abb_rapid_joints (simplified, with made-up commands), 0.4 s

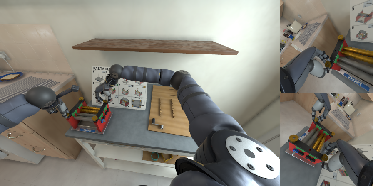R joints 87 40 -84 92 86 -58 4, 602 -101 140, 0 0 -100, 66 75 0, 32, tips 15 23 124, 24 70 125, 6 70 125, -10 40 66, -21 39 60. L joints 88 30 -85 97 52 -87 79, 613 107 140, 0 0 -100, -98 -22 0, 15, tips 8 -31 123, 25 -61 125, 6 -62 125, -10 -43 56, -22 -42 51. Torso joints 683. Base. Head -33 39. Camera 122 -47 546, 65 -43 -63, -55 -84 0
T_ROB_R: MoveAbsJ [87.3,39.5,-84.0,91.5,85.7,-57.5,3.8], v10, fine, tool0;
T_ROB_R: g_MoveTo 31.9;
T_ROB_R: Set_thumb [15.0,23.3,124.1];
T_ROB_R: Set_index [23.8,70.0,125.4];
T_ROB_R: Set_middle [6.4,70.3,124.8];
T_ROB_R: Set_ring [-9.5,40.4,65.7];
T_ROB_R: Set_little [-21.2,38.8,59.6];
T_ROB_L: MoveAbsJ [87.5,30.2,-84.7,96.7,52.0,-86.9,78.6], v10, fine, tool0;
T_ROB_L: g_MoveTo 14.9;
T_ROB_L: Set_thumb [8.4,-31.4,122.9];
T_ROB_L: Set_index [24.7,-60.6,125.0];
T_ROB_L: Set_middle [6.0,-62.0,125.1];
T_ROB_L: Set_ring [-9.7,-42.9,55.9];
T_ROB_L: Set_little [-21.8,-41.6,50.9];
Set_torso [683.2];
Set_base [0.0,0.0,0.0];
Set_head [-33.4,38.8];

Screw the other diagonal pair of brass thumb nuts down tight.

T_ROB_R: g_MoveTo 32.0;
T_ROB_R: Set_thumb [15.2,22.5,124.3];
T_ROB_R: Set_index [23.8,70.1,125.4];
T_ROB_R: Set_middle [6.5,70.3,124.7];
T_ROB_R: Set_ring [-9.5,40.4,65.8];
T_ROB_R: Set_little [-20.7,38.8,59.0];
T_ROB_L: MoveAbsJ [87.4,28.1,-84.7,95.3,51.1,-91.3,84.5], v30, fine, tool0;
T_ROB_L: g_MoveTo 20.5;
T_ROB_L: Set_thumb [8.6,-28.4,123.1];
T_ROB_L: Set_index [25.3,-64.2,125.2];
T_ROB_L: Set_middle [6.3,-65.8,125.3];
T_ROB_L: Set_ring [-9.8,-43.1,55.8];
T_ROB_L: Set_little [-21.4,-41.3,51.2];
Set_base [0.1,0.0,0.0];
Set_head [-33.2,38.8];
